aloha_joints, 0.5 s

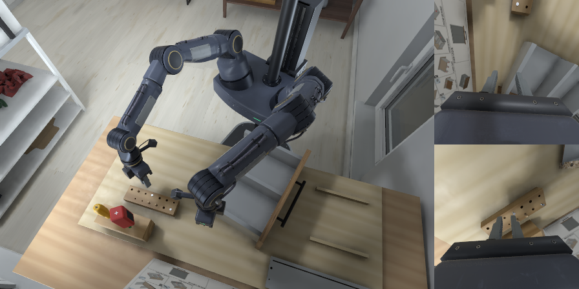R joints -3 69 7 38 -13 67 13, 702 -103 98, 12 25 -96, 6 96 26, 18. L joints -4 61 10 35 -29 88 -56, 664 185 197, 0 1 -100, -92 -40 0, 40. Torso joints 560. Base. Camera 813 342 988, -39 -32 -86, -61 79 -2
[-0.062, 1.061, 0.179, 0.611, -0.513, 1.541, -0.976, 0.36, -0.054, 1.211, 0.115, 0.665, -0.234, 1.162, 0.222, 0.16, 0.560, 0.000, 0.000, 0.000]

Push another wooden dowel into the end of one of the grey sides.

[-0.062, 1.062, 0.179, 0.610, -0.513, 1.542, -0.977, 0.36, -0.073, 1.194, 0.085, 0.718, -0.359, 1.000, -0.022, 0.16, 0.560, 0.000, 0.000, 0.000]
